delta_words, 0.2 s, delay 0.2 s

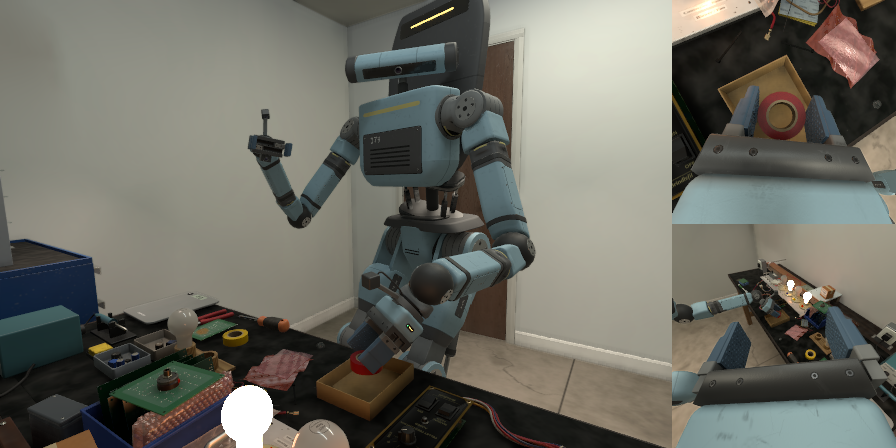R -187 -94 1122, 35 8 -93, -91 -20 -36, 94. L 40 311 626, -74 64 -19, -25 0 97, 57. Camera 379, 0 13 99, 100 3 0

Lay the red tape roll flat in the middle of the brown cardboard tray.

R right 0 L down 8 close 6
